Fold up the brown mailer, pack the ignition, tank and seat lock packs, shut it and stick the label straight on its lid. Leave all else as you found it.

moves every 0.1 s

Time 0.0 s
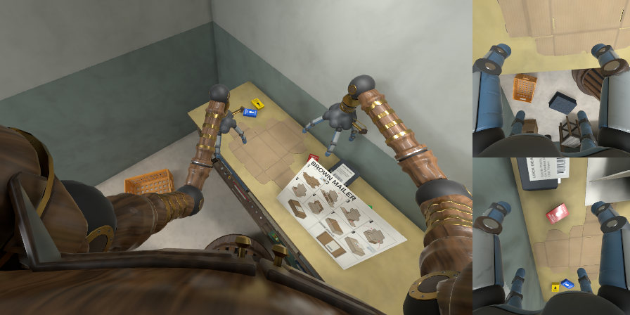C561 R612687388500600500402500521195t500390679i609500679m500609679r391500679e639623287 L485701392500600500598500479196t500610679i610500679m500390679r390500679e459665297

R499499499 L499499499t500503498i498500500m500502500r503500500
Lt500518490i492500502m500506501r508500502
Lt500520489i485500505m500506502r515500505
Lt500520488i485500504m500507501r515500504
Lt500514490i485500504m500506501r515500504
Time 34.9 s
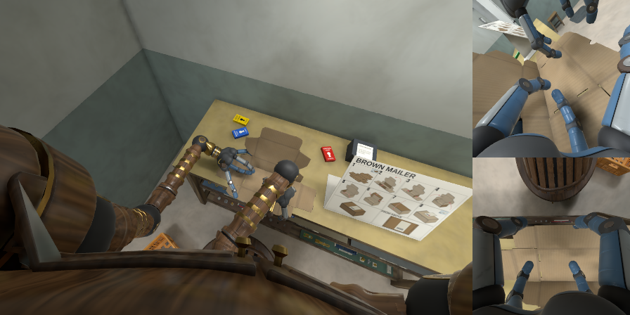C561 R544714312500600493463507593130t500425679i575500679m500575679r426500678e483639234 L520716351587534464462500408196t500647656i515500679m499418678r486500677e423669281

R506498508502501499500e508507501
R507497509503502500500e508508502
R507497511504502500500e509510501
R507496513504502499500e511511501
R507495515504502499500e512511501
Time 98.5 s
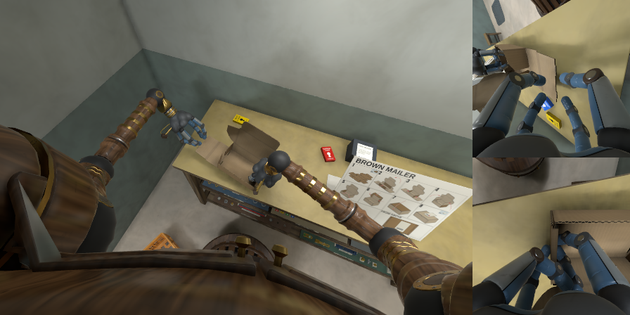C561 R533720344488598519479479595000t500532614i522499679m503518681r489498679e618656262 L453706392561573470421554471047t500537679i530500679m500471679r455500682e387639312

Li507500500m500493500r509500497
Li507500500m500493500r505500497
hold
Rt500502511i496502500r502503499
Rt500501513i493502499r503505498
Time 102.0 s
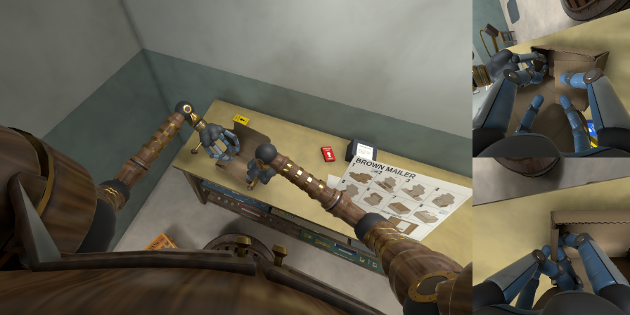C561 R531720345503600509476491597000t500535614i522501679m503520682r489499680e610656273 L493694366566567467425558467054t500537679i537500679m500463679r462500679e398654298

Rt500493513i492492497r511505494 L472472517501500502500t500505502
L464477522501500502500t500504501e480480516
L459486525501500501500t500501501e480479515
Rt500500512i497501499r502503498 L455494527501500501500t500498500e483481514
Rt500500514i495501499r501505498 L455500527t500497499e487482515
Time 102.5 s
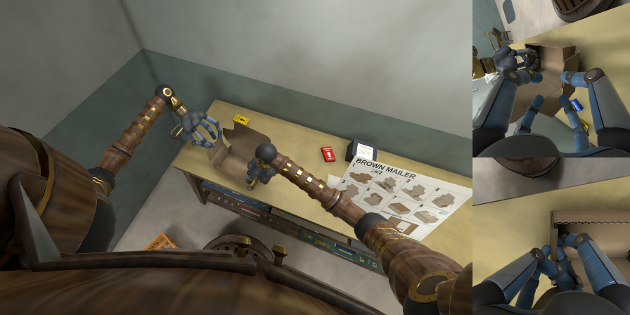C561 R531720345503600509477492597000t500535616i522501679m503519682r489498680e610656273 L471686379564570468424556468057t500539680i537500679m500463679r462500679e388645304

Rt500500515i493501498r501507498 L457508527501500501500t500497499e490484514
Rt500496519i492499497r503507497 L460517525e494486514
Rt500492519i491497496r506506496 L468519520
Rt500492513i490494495r509505496 L476515514
L488508507
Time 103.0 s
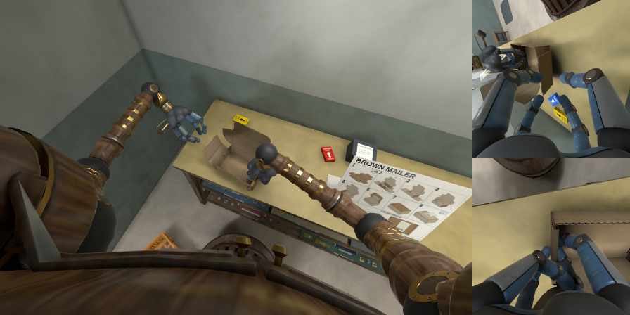C561 R531720345502600509476492597000t500537616i521502680m502521682r488501679e611656273 L454694390564570468424557469055t500537679i537500679m500463679r462500679e385638310

Rt500497506i499498498r503499499 L497502502
Rt500495509i498497498r505500499
Rt500493512i497496497r507500498
Rt500492516i495495497r508502498
Rt500491521i493495497r509504496 L500500499
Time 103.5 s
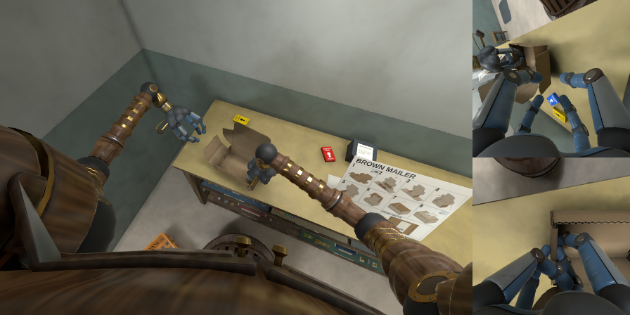C561 R532720345503600509476492597000t500534615i522500679m503519682r489498680e611656273 L453694390564570469423556469055t500537679i537500679m500463679r462500679e385638310

Rt500491525i491495497r509506495 L502503498
L507513497
L513524494
L520534489500501500500
L527536485e514514495
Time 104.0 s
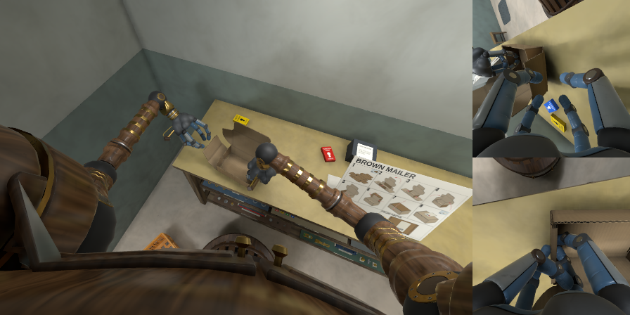C561 R532720345503600509477492597000t500535618i521500680m503519682r489498681e611656273 L459707387564570468423556469055t500537679i537500679m500463679r462500679e389642309

L534525480
L536510477
L535499477
L531493480500500501500
Rt500499504i498500499r501503499 L530491481501500502500e504506492
